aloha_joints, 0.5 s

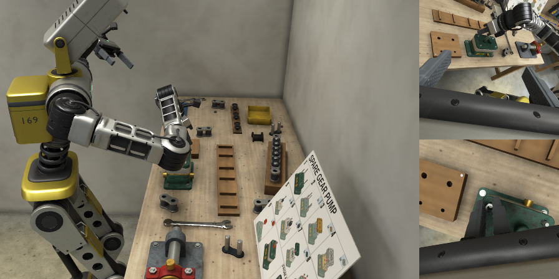R joints 69 15 -76 107 -128 96 69, 427 22 121, 35 10 -93, 27 -96 0, 12. L joints -23 50 85 143 -47 92 14, 220 272 350, 54 -70 -47, -59 -71 37, 110. Torso joints 421. Base. Camera 169 -1272 826, 23 85 -47, 97 -24 2
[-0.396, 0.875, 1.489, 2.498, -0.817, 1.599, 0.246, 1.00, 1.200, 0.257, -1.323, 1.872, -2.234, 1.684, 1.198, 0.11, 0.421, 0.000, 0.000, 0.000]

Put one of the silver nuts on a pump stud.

[-0.396, 0.875, 1.489, 2.498, -0.817, 1.599, 0.246, 1.00, 1.187, 0.262, -1.334, 1.866, -2.248, 1.667, 1.195, 0.00, 0.421, 0.000, 0.000, 0.000]
